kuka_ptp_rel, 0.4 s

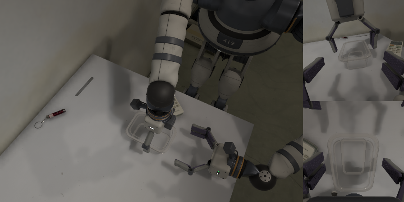R joints 147 -13 10 66 -2 -59 -73, 521 -80 56, 0 0 -100, 100 0 0, 120. L joints 93 33 91 64 -10 -56 68, 522 12 73, 1 -99 -14, -99 1 -16, 120. Torso joints 384. Camera 805 33 743, -48 -23 -85, -47 88 2

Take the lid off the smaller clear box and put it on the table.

R: PTP_REL {A1 -0.72, A2 -0.13, A3 -0.15, A4 -0.31, A5 -0.04, A6 0.34, A7 0.04}
R: GRIP(85.0)
